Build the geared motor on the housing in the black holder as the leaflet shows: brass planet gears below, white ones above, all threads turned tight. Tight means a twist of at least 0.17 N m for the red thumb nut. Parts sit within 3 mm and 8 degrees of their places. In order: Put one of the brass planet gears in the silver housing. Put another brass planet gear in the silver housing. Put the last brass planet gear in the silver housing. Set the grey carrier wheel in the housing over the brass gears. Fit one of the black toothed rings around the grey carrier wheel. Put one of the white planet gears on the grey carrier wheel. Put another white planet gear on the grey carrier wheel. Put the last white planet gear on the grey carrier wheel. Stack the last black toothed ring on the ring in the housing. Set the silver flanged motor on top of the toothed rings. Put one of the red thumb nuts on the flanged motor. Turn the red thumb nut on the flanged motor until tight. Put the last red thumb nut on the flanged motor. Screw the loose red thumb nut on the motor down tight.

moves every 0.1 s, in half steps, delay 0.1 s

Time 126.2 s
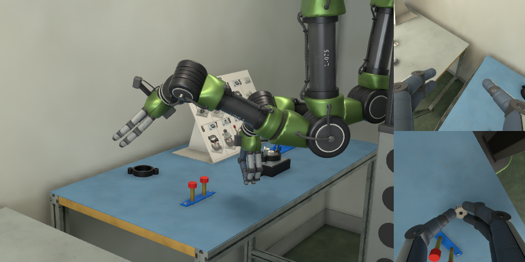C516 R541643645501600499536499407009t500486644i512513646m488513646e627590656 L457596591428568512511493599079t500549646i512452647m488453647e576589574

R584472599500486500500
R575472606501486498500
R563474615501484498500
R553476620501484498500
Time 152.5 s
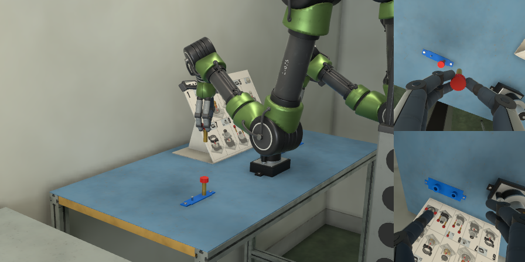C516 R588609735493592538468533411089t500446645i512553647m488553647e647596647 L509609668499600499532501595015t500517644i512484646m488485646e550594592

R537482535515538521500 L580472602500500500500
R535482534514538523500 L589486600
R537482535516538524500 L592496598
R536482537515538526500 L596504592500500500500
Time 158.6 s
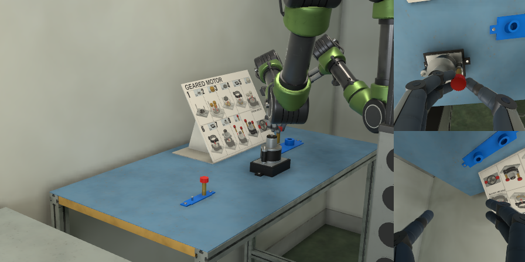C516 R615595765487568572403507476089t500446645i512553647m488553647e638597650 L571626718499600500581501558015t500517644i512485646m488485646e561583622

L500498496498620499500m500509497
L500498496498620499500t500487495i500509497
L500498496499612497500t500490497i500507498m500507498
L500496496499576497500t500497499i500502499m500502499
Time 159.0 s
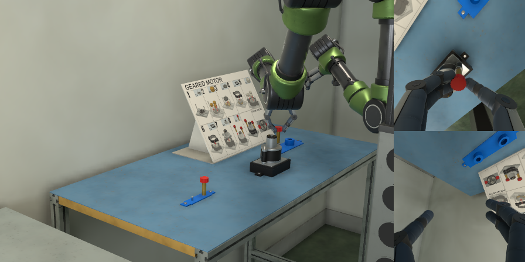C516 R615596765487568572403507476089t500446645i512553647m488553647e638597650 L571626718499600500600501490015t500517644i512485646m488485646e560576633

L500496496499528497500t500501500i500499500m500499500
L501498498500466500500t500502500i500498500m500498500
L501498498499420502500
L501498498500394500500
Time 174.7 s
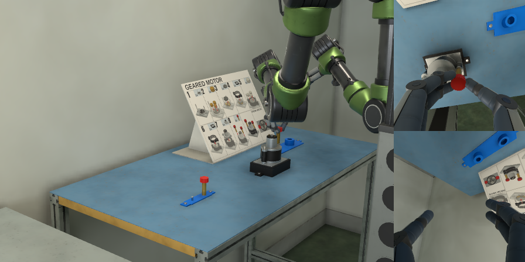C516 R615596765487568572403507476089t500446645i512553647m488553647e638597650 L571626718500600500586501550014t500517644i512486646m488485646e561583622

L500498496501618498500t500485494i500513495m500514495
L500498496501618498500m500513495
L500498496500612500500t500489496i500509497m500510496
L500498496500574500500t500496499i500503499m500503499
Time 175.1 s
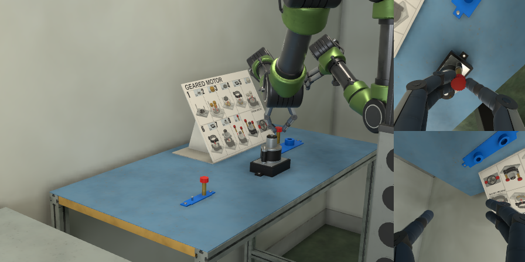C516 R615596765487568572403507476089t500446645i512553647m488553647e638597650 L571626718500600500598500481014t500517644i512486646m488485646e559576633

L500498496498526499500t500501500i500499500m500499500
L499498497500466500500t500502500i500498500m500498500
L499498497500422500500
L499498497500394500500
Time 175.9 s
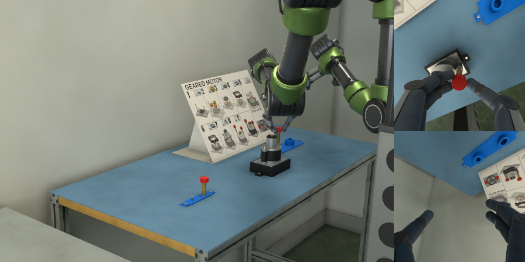C516 R615595764487568572403507476089t500446645i512553647m488553647e638597650 L571626718500600499592501539020t500520644i512483646m488483646e560580627

L501498498503382499500
L501498498503382499500
L501498498503390499500t500504502i500501501m500502501
L501498498502426501500t500496500i500505499m500506499
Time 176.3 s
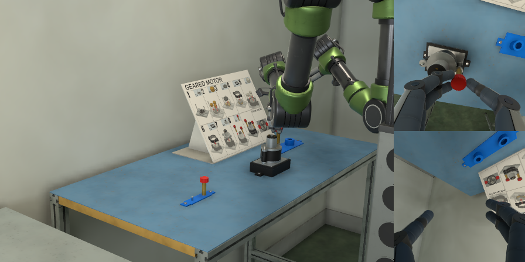C516 R615596764487568572403507476089t500446645i512553647m488553647e638597650 L571626718500600499544500590020t500520643i512483646m488482646e563586618

L501498498500474500500t500487496i500512496m500512496
L502498497500534500500t500480491i500516493m500517492
L502498497500580500500t500483492m500515493
L502498497500606500500t500483493i500515494m500516494
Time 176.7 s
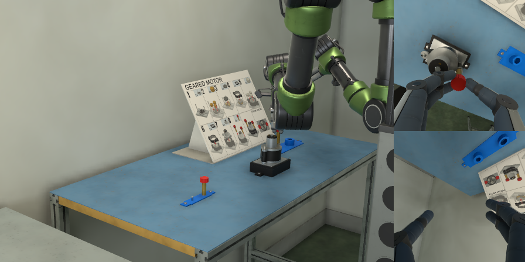C516 R614596765487568572403507476089t500446645i512553647m488553647e638597650 L571626718500600500535500594014t500517643i512486646m488485646e564587616

L502496497501616498500
L503496495501618498500i500515494
L503498495501618498500
L503498495501618498500
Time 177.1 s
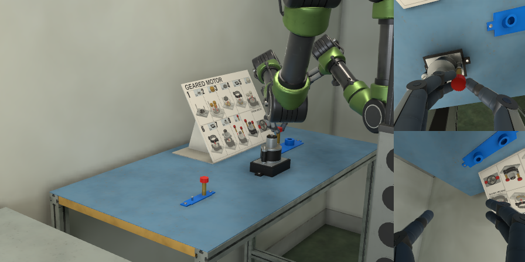C516 R615596765487568572403507476089t500446645i512553647m488553647e638597650 L571626718499600500587501550014t500517643i512486645m488485646e561583622

L501498494501618498500t500484494i500514495m500515494
L501498494498618499500
L501496494498612499500t500485494m500514494
L501496494498578499500i500513495m500514495
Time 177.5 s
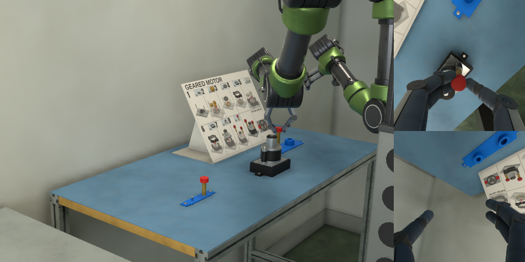C516 R615596765487568572403507476089t500446645i512553647m488553647e638597650 L571626718500600500598501481014t500517643i512486646m488485646e560576633

Lt500486495
L500498496500512500500i500513495m500513495
Lt500487495
Li500512495
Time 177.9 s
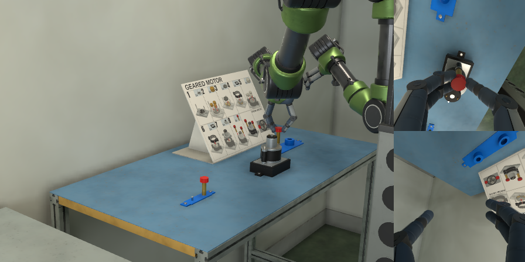C516 R615596765487568572403507476089t500446645i512553647m488553647e638597650 L571626718500600500590500456014t500517644i512486646m488485646e560571639

Lt500491497i500509497m500509497
L500498496500494500500t500497499i500503499m500503499
L500498496500484500500t500501500i500499500m500499500
L500498496502452501500t500502500i500498500m500498500
L499498497502416501500t500502500
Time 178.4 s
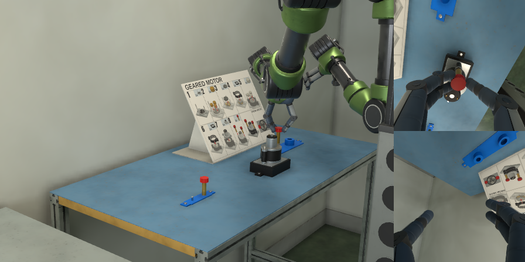C516 R615596765487568572403507476089t500446645i512553647m488553647e638597650 L571626718500600500591500458017t500518644i512484646m488483647e560571638

L499498497502392501500
L499498497500384500500
L499498497501382498500
L500498500501382498500
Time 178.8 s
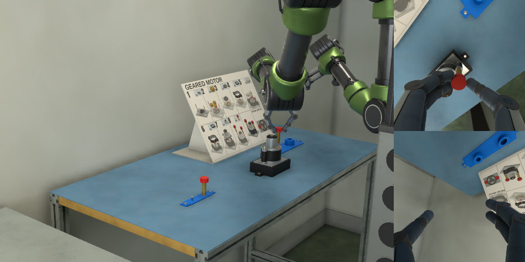C516 R615595764487568572403507476089t500446645i512553647m488553647e638597650 L571626718499600499599501513020t500520644i512483646m488482647e560578630

L500498500503382499500
L501498498502382501500
L501498498502382501500i500499500m500499500
L501498498502390501500t500503501m500501500
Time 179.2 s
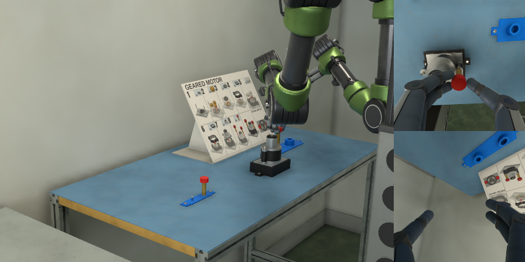C516 R615596765487568572403507476089t500446645i512553647m488553647e638597650 L571626718500600499566501575021t500520644i512483646m488482647e562585620

L501498498503426499500t500495499i500506498m500507498
L501498498503474499500t500486495i500513495m500514495
L502500497500534500500t500479491i500517493m500518493
L502498497500580500500t500482492i500515494
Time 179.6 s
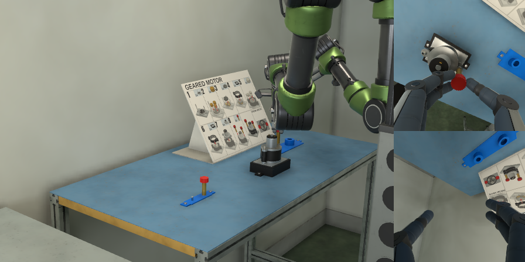C516 R615595764487568572403507476089t500446645i512553647m488553647e638597650 L571626718500600500523500597016t500518644i512485645m488484646e564587616

L502498497500606500500t500482492i500516494
L502498497500616500500
L502498497501618498500
L502498497501618498500
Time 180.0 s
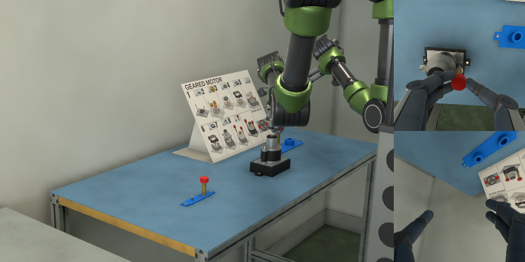C516 R614596765487568572403507476089t500446645i512553647m488553647e638597650 L571626718499600500570501571014t500517643i512486645m488485646e562585620

L500498496501618498500
L500498496501618498500
L500498496500618500500
L500498496498610499500t500487495i500511496m500512496
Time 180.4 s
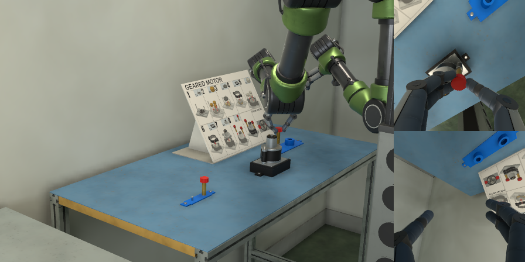C516 R615596765487568572403507476089t500446645i512553647m488553647e638597650 L571626718499600500600501508014t500517643i512486645m488486646e560578630

L500496496498574499500t500496499i500504499m500504499
L500496496499526497500t500501500i500499500m500499500
L501498498500466500500t500501500i500499500m500499500
L501498498500422500500
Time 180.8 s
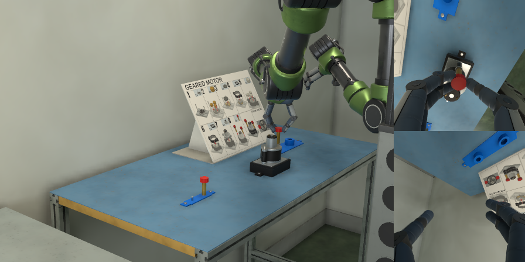C516 R615596765487568572403507476089t500446645i512553647m488553647e638597650 L571626718500600500592500460017t500519644i512485646m488484646e560571638

L501498498500394500500
L500498496500384500500
L499498497502382501500m500501499
L501498498502382501500
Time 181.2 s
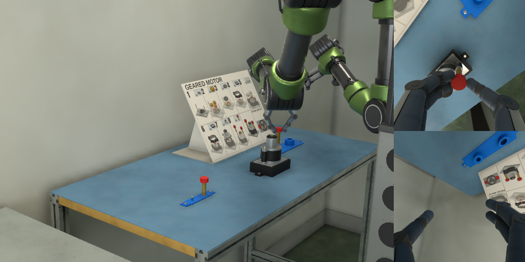C516 R615595764487568572403507476089t500446645i512553647m488553647e638597650 L571626718500600499599500513019t500520644i512484646m488483646e560578630

L501498498503382499500t500499499i500501499
L501498498503382499500
L501498498503382499500
L501498498502390501500t500504502i500498501m500501501
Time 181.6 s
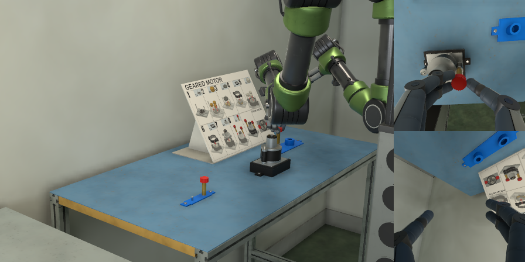C516 R615596765487568572403507476089t500446645i512553647m488553647e638597650 L571626718500600499566501575019t500520643i512484645m488483646e562585620

L501498498502426501500t500497500i500504499m500504499
L501498498502474501500t500487496i500510497m500511496
L501500498500534500500t500480492i500516494m500517493
L502500497500578500500t500485494i500513495m500513495
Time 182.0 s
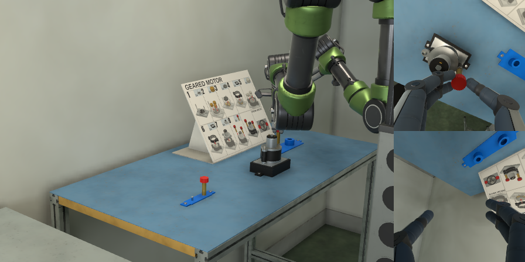C516 R615595764487568572403507476089t500446645i512553647m488553647e638597650 L571626718500600500524500597016t500519644i512485645m488484646e565587616

L502498497500606500500t500489496i500511496m500511496
L502498497501616498500
L502498497501618498500t500488495
L502498497501618498500t500489496i500510497
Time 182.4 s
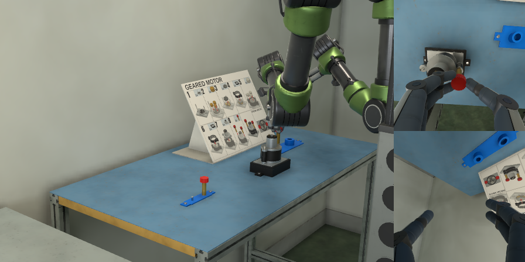C516 R614596765487568572403507476089t500446645i512553647m488553647e638597650 L571626718499600500570501571015t500518643i512486645m488485645e562585620

L502498497500618500500
L500498496498618499500
L500498496498618499500
L500498496499612497500
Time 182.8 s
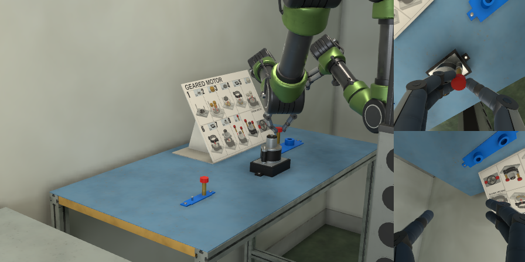C516 R615596765487568572403507476089t500446645i512553647m488553647e638597650 L571626718499600500600501508015t500518643i512486645m488485645e560578630

L500498496499578497500
hold
L500498496500512500500
hold
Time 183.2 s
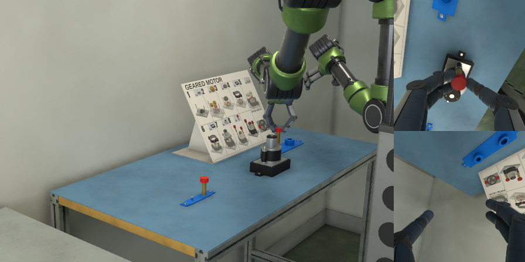C516 R615596765487568572403507476089t500446645i512553647m488553647e638597650 L571626718500600500591500458015t500518643i512486645m488485645e560571638

hold
L500498496500496500500t500490497i500509497m500509498
L500498496500486500500t500497499i500503499m500503499
L500498496500452500500t500501500i500499500m500499500
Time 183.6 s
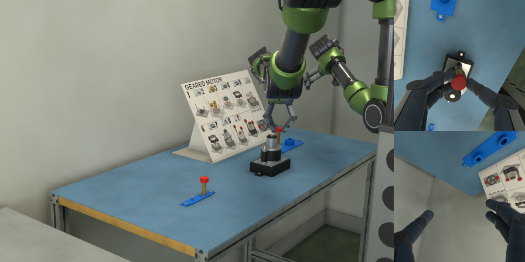C516 R615596765487568572403507476089t500446645i512553647m488553647e638597650 L571626718500600500590500457015t500518644i512486646m488485646e560571639

L501500498500418500500t500501500i500499500
L499500497500392500500
L499500497500382500500
L502498497500380500500
